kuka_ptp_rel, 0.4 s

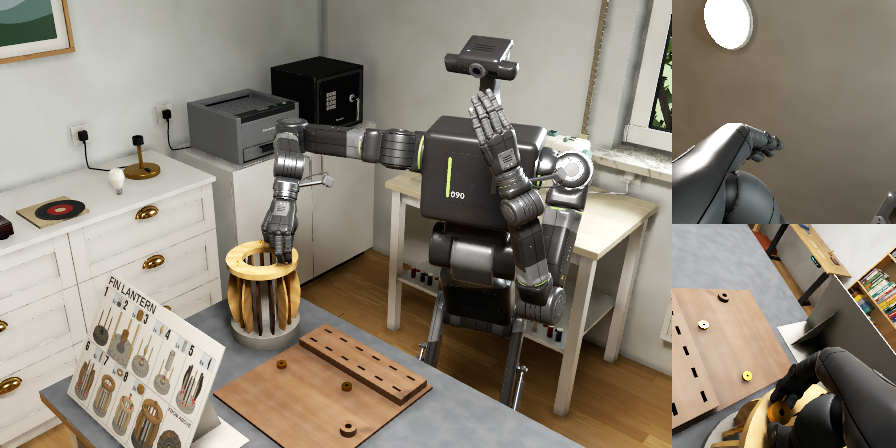R joints 108 97 -104 125 79 -59 19, 366 -387 1080, 0 0 -100, 98 21 0, 17, tips 14 30 124, 24 60 125, 6 62 125, -10 42 56, -22 41 51. L joints 29 -2 -18 136 -60 24 -167, 220 38 1453, -58 -62 53, -64 -4 -76, 96, tips 15 12 123, 21 -106 124, 4 -106 125, -13 -107 122, -28 -104 102. Torso joints 379. Base. Camera 1668 294 1885, -83 -35 -44, -39 92 0

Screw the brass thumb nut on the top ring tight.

R: PTP_REL {A1 -3.33, A2 -10.26, A3 1.81, A4 6.70, A5 -19.43, A6 -24.82, A7 54.95}
R: GRIP(1.7)
